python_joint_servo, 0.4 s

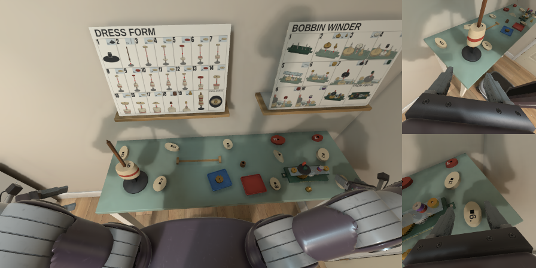R joints 79 58 27 66 -89 -45 -141, 321 -685 48, 77 -21 -61, -27 -96 -1, 69. L joints 80 29 38 79 -141 -77 -155, 248 463 168, 52 -60 -61, -76 -65 -1, 72. Torso joints 716. Base. Camera 17 -5 787, 63 -3 -77, -4 -100 0
right.servo_j([1.375, 1.007, 0.476, 1.147, -1.558, -0.794, -2.462])
right.gripper.move(0.069)
left.servo_j([1.395, 0.498, 0.669, 1.387, -2.456, -1.338, -2.700])
left.gripper.move(0.072)
torso.move(0.716)
base.move(0.000, 0.000, 0.000)

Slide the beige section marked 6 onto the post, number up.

right.servo_j([1.373, 1.014, 0.479, 1.137, -1.538, -0.785, -2.467])
right.gripper.move(0.068)
